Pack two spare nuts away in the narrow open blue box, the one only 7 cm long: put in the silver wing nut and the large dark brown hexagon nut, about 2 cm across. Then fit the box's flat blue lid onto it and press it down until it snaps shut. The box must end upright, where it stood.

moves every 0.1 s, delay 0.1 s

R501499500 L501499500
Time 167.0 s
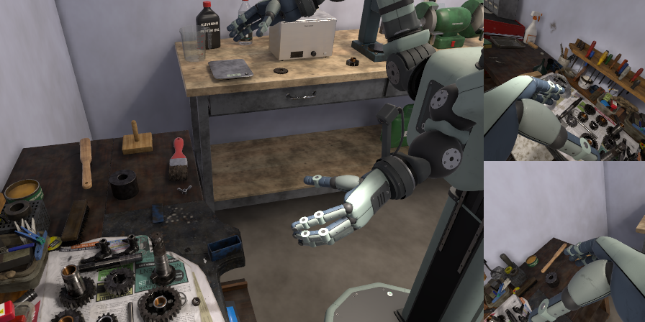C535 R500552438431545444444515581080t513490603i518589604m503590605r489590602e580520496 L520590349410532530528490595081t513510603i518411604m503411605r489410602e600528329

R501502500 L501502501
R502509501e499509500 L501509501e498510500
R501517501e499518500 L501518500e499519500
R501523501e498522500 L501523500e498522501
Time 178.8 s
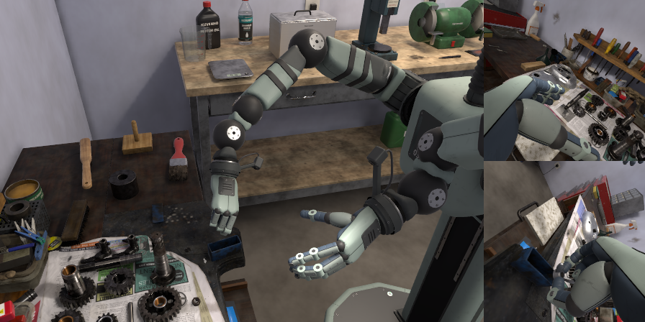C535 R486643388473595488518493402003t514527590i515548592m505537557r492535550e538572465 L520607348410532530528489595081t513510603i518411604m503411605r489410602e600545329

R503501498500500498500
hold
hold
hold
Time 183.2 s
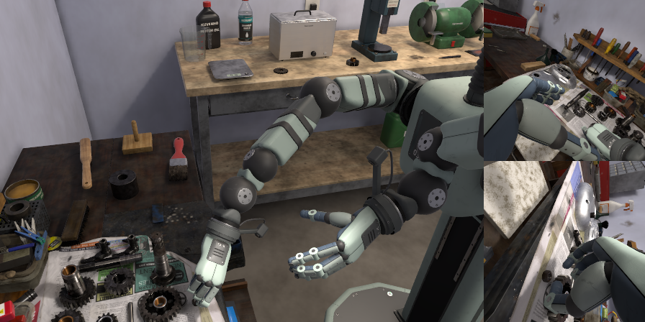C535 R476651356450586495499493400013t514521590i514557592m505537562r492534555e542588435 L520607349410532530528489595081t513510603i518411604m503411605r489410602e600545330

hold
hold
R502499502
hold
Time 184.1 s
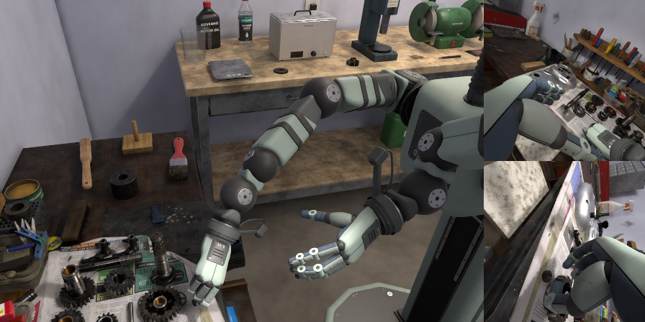C535 R475652356450586495499493400013t514521590i514557592m505537562r492534555e542590435 L520607349410532530528489595081t513510603i518411604m503411605r489410602e600545330

R498512500
R500507501
hold
hold
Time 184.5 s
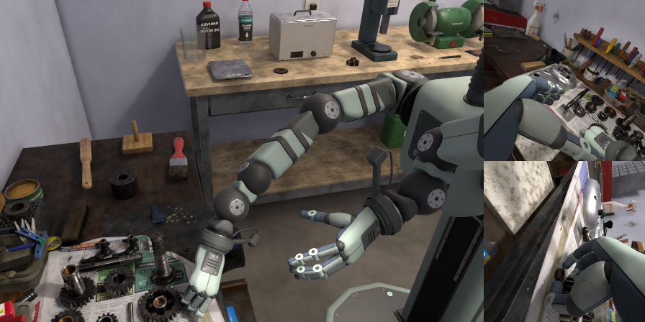C535 R473657355450586493501493400013t514521590i514557592m505537562r492534555e542597432 L520607348410532530528489595081t513510603i518411604m503411605r489410602e600545330

Rt500501500i500498499
Rt501505500i501495499
R502499502
Ri500495500
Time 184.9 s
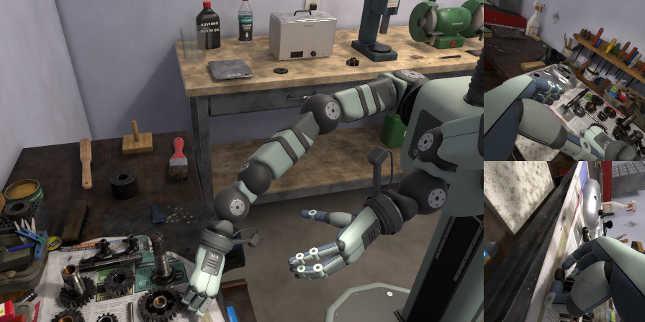C535 R473657355450586493501493400010t514523590i515554591m505537562r492534555e542598432 L520607349410532530528489595081t513510603i518411604m503411605r489410602e600545330

Ri500496500
Rt500502500i500496500
Rt500502500i500495500
Rt500500499i500499500
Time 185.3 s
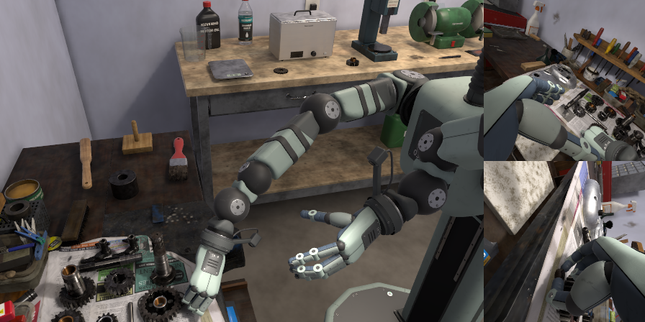C535 R473657355450586493501493400005t514525591i515550592m505537562r492534555e542597433 L520607348410532530528489595081t513510603i518411604m503411605r489410602e600545329

Rt501503498i501496498m500500499r500500499
Rt501507497i501494496m500500497r500500497
Ri501493497
Ri501494497m500500497
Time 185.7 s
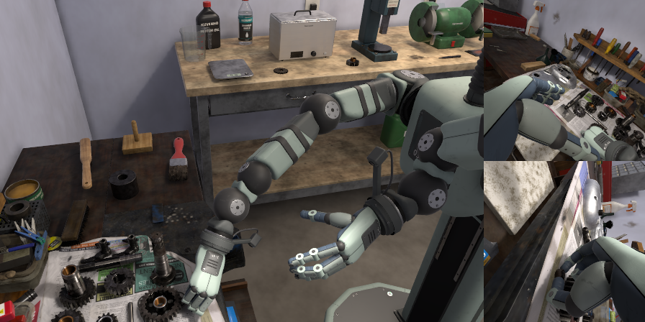C535 R473657355450586493501493400004t515526590i515549591m505537561r492534554e542597433 L520607348410532530528489595081t513510603i518411604m503411605r489410602e600545329

Rm500500497r500500498
Rt500507498i501493497r500500498
Rm500500497r500500498
hold
Rm500500498r500500498
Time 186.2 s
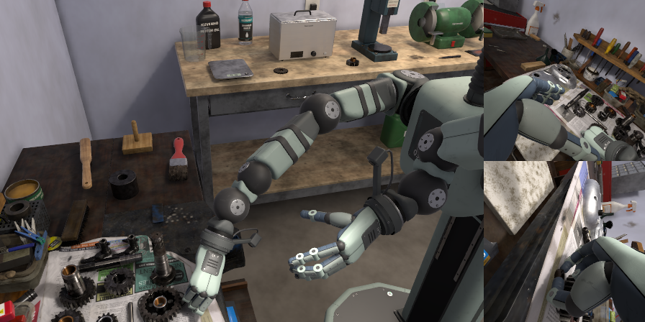C535 R473657355450586493501493400004t515526590i515549592m506537557r492534551e542597433 L520607348410532530528489595081t513510603i518411604m503411605r489410602e600545330

R501498502500500501500m500500498
R503489506500500502500
R507479511500502504500t501507497m500501498r500501498
R512475520500504507500
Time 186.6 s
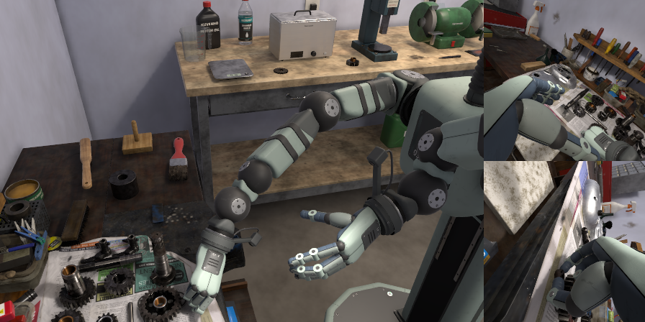C535 R473656356449586493501493400004t514526590i515549592m506537554r492534549e542594434 L520607348410532530528489595081t513510603i518411604m503411605r489410602e600545330

R517476528500505509500e498456528
R521479535500506507500e500460531
R524484539501506503500r500501499e503464532
R525488543501506498500
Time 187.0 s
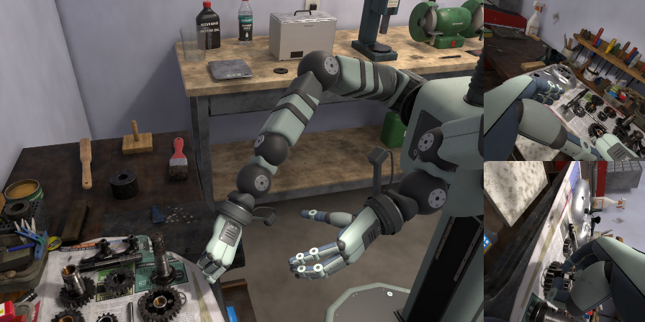C535 R480646367439580497494492400004t514526590i515549592m506538553r492535547e541575446 L520607349410532530528489595081t513510603i518411604m503411605r489410602e600545330

R525493544499506492500
R521500538499505489500
R514507527499503489500
R508508515499502492500
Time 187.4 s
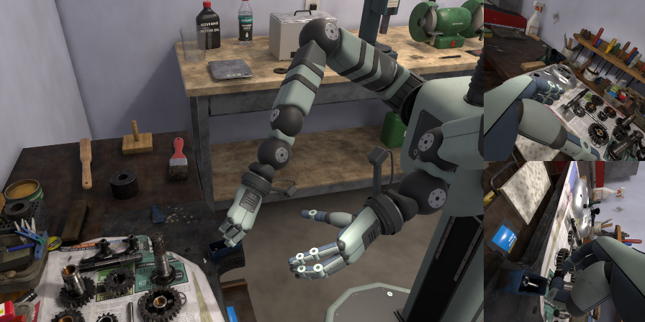C535 R490643384446584501485492401004t515526590i515549592m506538553r492536547e543563461 L520607349410532530528489595081t513510603i518411604m503411605r489410602e600545329

R504505506
hold
hold
hold
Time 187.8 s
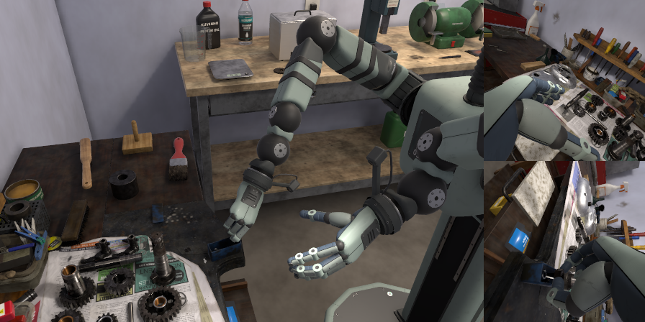C535 R492645388452588501483492402004t515526590i515549592m506538553r492536547e542564465 L520607349410532530528489595081t513510603i518411604m503411605r489410602e600545329

R500503500
R499507500501499500500
R500508501
R500506501t500506498i501494497
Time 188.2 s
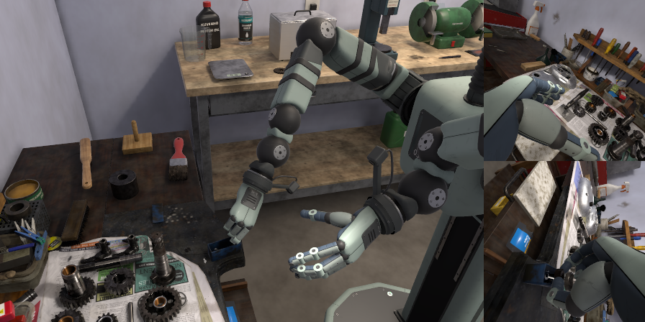C535 R492647388452588502483493402004t515526590i515549592m506538553r492536547e542565464 L520607349410532530528489595081t513510603i518411604m503411605r489410602e600545329

R501503501t500502499i500498499
Rt500499500i500501500
hold
Rt500499500i500501500
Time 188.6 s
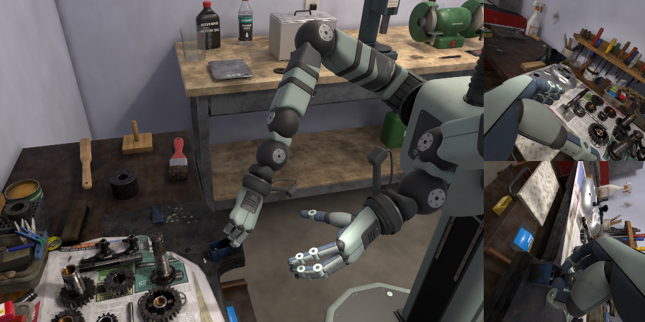C535 R492649388453588502484493402005t514526590i515549592m506538553r492536547e541566464 L520607349410532530528489595081t513510603i518411604m503411605r489410602e600545329

Rt500499500i500501500
Rt500496500i500503500
Rt500495500i500504500
Rt500497500i499505499m500499503r500499503
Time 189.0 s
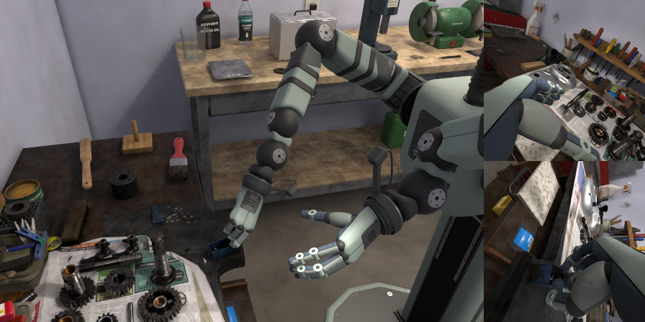C535 R492649388453588502484493402008t514524590i515551592m506538553r492536547e541566464 L520607349410532530528489595081t513510603i518411604m503411605r489410602e600545329

Rt500501500m500500505r500498505
Rm500500505r500498506
Rm500500505r500499505
Rm500499504r500500504
